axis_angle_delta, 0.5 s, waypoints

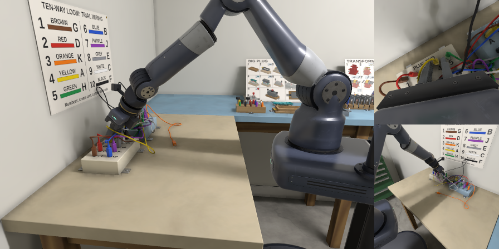R 680 182 72, 61 -1 -79, -1 -100 1, 24. Base. Camera 193 771 349, 33 -89 -32, -94 -35 -1

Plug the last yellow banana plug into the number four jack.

position: -3.2 -1.3 6.3; rotation: 0.48 0.65 -0.59 3.8; gripper: 2.4
base: 0.0 0.0 0.0
